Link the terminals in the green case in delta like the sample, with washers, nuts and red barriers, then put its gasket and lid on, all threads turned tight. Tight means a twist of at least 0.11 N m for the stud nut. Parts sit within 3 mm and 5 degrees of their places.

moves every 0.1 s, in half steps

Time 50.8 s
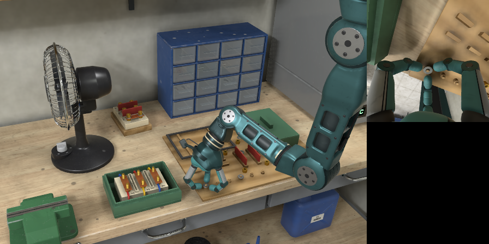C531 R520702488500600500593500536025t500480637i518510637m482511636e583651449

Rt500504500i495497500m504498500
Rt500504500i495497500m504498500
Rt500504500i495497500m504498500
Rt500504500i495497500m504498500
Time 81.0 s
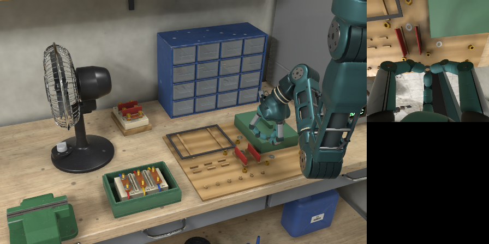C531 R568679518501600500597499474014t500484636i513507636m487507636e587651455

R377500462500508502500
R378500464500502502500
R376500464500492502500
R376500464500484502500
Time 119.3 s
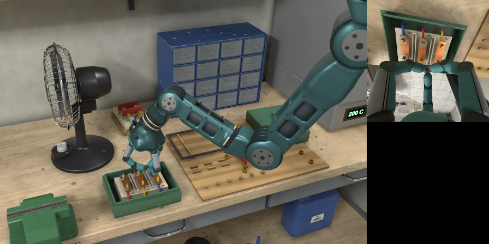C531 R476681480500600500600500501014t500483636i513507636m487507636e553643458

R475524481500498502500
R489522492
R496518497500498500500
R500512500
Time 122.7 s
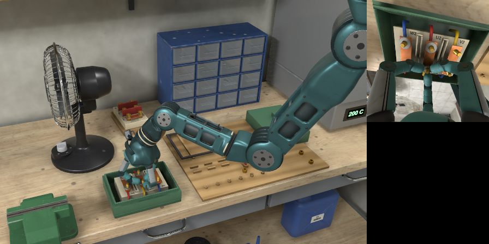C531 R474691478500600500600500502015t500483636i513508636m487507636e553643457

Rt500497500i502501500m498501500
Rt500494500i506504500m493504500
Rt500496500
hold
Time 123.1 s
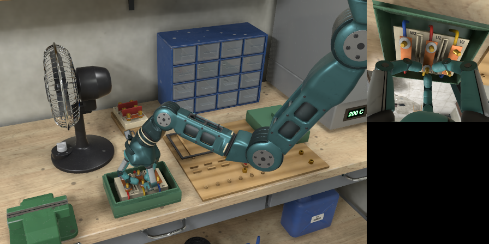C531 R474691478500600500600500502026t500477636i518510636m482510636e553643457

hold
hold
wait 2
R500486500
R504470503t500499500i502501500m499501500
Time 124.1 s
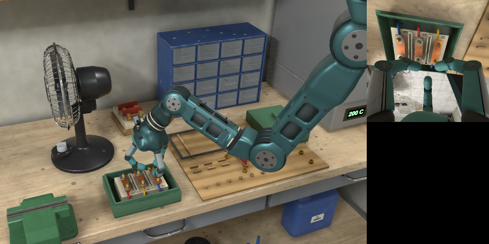C531 R482680482499600500600501497032t500476636i521512637m479512636e557645457

R612494554498514498500
R612498556500514498500
R612502556500514498500
R612502554500514500500
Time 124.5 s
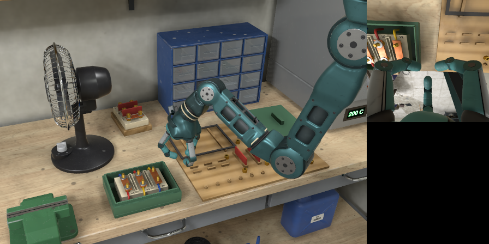C531 R505679493499600500599501487032t500476636i521512637m479512636e571649456

R612502554500514498500
R610500554500512498500
R610500556500512498500
R612500556500514498500
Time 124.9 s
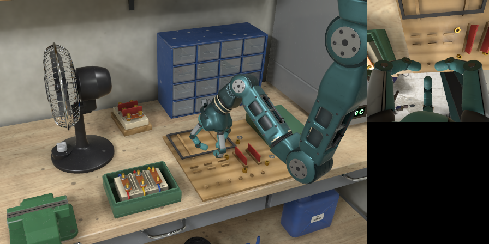C531 R528679504499600500598501478032t500476636i521512637m479512636e581651453

R612502556500514498500
R610502556500514498500
R610500556500514498500
R610500554500514498500
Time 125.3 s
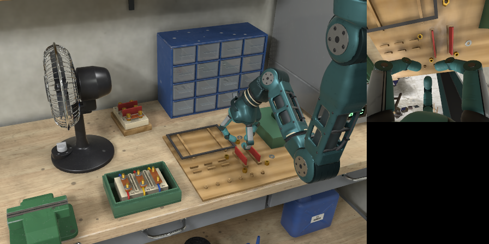C531 R551679516499600500595501468032t500476636i521512637m479512636e585651454

R610504556500514498500
R608512554500514498500
R591532547500512498500
R569552535500510498500
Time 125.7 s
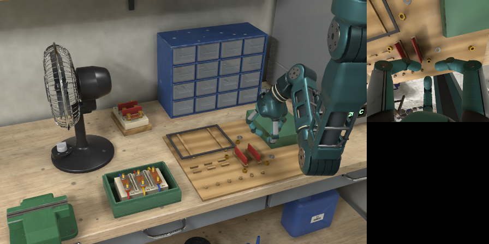C531 R572682526499600500591501459032t500476636i521512637m479512636e588650458

R539562519500510498500
R519558507
R504542501500504498500
R500526500
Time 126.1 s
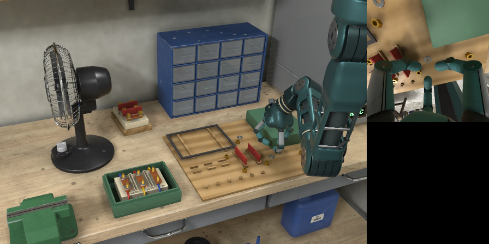C531 R578693529500600499589500455032t500476636i521512637m479512636e589650457

R500512502
hold
R500500500
hold
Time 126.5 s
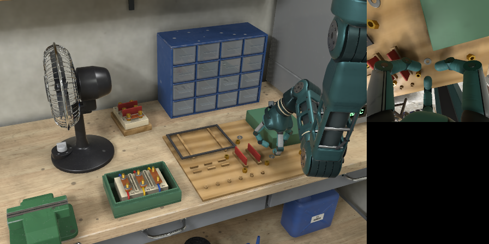C531 R578695529500600500589500454032t500476636i521512637m479512636e589650457

hold
hold
R498506500
R498510502
R500514500
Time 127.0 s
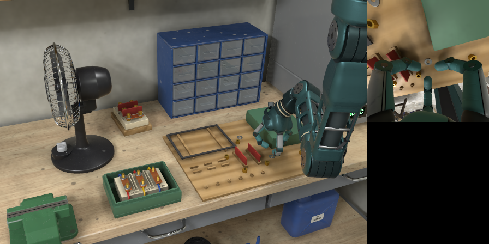C531 R578696529500600499589500454032t500476636i521512637m479512636e588650457

R500514500
R500516500
R500518500
R500520500
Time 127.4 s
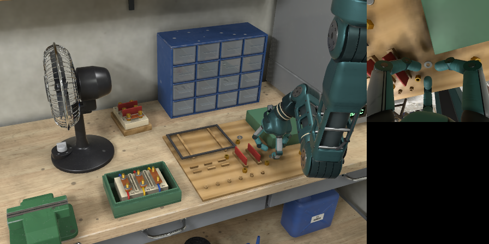C531 R578699529500600499589500455032t500476636i521512637m479512636e588651456

R500520500
R500520500
R500518500
R500512500
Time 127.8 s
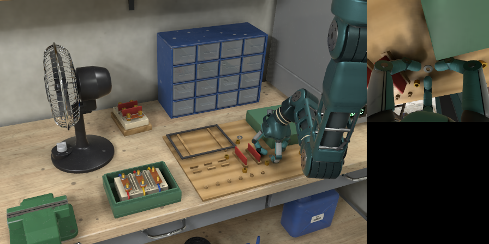C531 R578703529500600499589500454032t500476636i521512637m479512636e588651456

hold
hold
Rt500503500i498499500m502499500
Rt500505500i496498500m504498500
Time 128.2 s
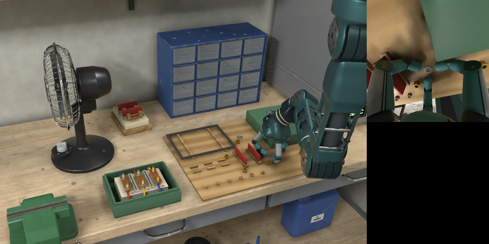C531 R578703529500600500589500454029t500478636i520512636m480512636e588651456

hold
Rt500503500i496498500m504498500
Rt500503500i496498500m504498500
Ri496498500m504498500
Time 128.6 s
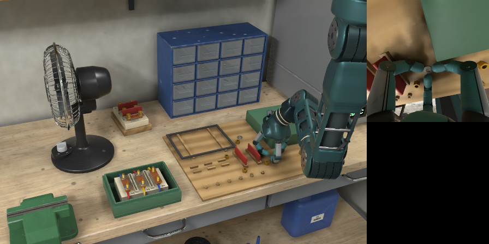C531 R578703529500600500589500455019t500483636i516509636m485509636e588651456

Rt500503500i496498500m504498500
Rt500503501i496498501m504498501
Rt500504501i496498501m504498501
Rt500499500i499500500m501500500
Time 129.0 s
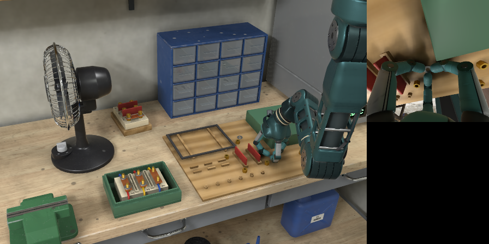C531 R578703529500600500589500454014t500485637i513508637m487507638e588651456

Rt500501498i497498497m503498497
Rt500503496i495497495m505497495
R500502500
R500496500t500503498
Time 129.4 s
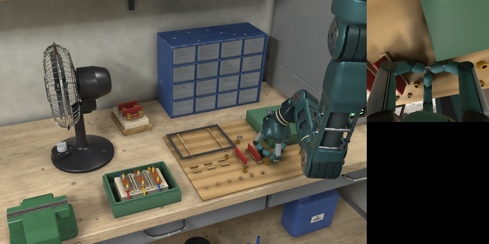C531 R578703529500600500589500454014t500484636i513508636m487507636e588651456

R500490500i495497497m505497497
R500484500
R500480500
R500480500
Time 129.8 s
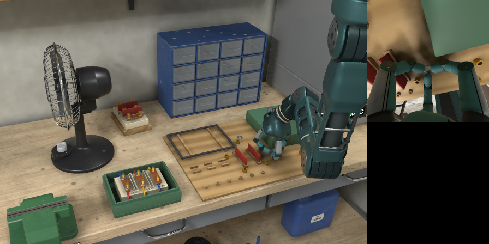C531 R578700529500600500589500454014t500484636i513508636m487507636e588651456

R500484502
hold
R500496500
hold
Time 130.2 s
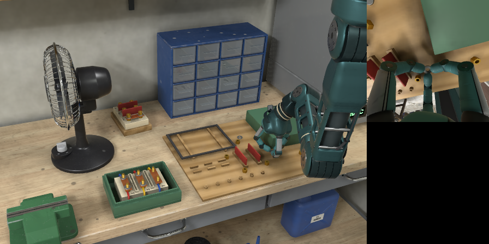C531 R578698529500600500589500455014t500484636i513508636m487507636e588651456

hold
hold
R498486500502494500500
R496468499502488500500
R487436496500478500500
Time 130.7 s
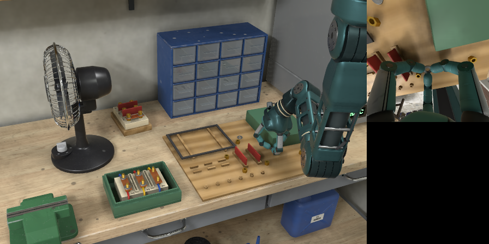C531 R577694529500600500591500460014t500484636i513508636m487507636e588650457

R472416489498470500500
R439418479500464500500
R410440468500462500500
R389468460498458500500
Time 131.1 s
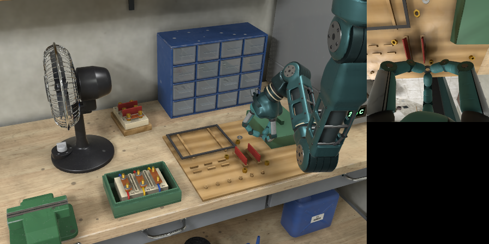C531 R563679524500600501599500484014t500484636i513508636m487507636e587650461

R382488455498458500500
R378500454498458502500
R378502454500460502500
R378500456500460502500
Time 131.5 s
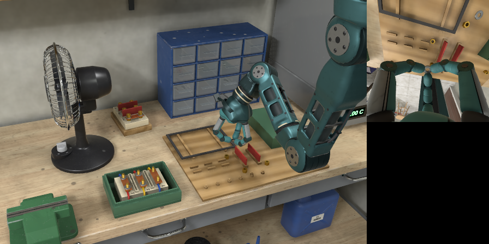C531 R539679515501600501599499514014t500484636i513508636m487507636e581649462

R378500456500460502500
R378500456500458502500
R378502456500458502500
R376502456500458502500
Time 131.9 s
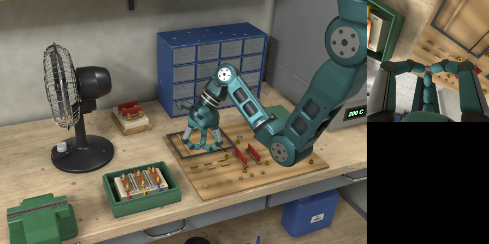C531 R514679506501600501591499542014t500484636i513508636m487507636e571647466

R378500456498460502500
R384500457498460502500
R391502460500464502500
R405506465500468502500
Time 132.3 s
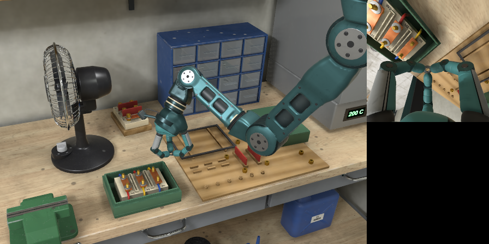C531 R491679497501600500576499565014t500484636i513508636m487507636e556641470

R424510472500474502500
R447518480500480502500
R464524487500484502500
R483524493
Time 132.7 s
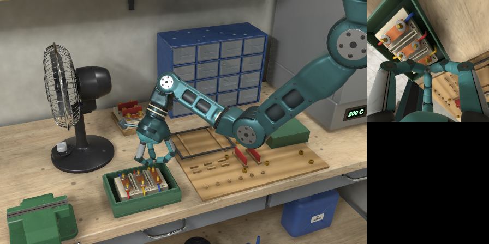C531 R480683493501600500566499575014t500484636i513508636m487507636e547636471

R494520497500496502500
R500516500
hold
R500504500
